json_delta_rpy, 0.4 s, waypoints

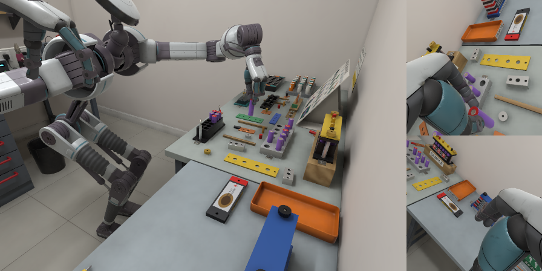R 341 -542 1161, 1 0 -100, 100 1 1, 119, tips 21 -14 152, 30 130 154, 6 130 155. L 758 -44 967, 0 6 -100, -52 85 5, 5, tips 21 -40 153, 24 -75 155, 9 -56 78. Base. Camera 733 -971 1296, -16 86 -49, 98 20 2

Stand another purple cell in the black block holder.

{"right": {"position": {"x": -0.3, "y": 0.3, "z": -0.1}, "rotation": {"roll": -0.1, "pitch": 0.0, "yaw": 0.0}, "thumb": {"thumb_x": 0.0, "thumb_y": 0.1, "thumb_z": 0.0}, "index": {"index_x": 0.0, "index_y": -0.1, "index_z": 0.0}}, "left": {"position": {"x": -161.6, "y": -12.5, "z": -1.3}, "rotation": {"roll": 3.0, "pitch": 1.9, "yaw": -0.6}, "grip": 0.00, "thumb": {"thumb_x": 1.4, "thumb_y": -13.3, "thumb_z": -3.2}, "index": {"index_x": 2.0, "index_y": 13.3, "index_z": -4.1}, "middle": {"middle_x": 0.0, "middle_y": 0.0, "middle_z": -0.1}}, "base": {"forward": 0.0, "left": 0.1, "turn_left": 0.0}}
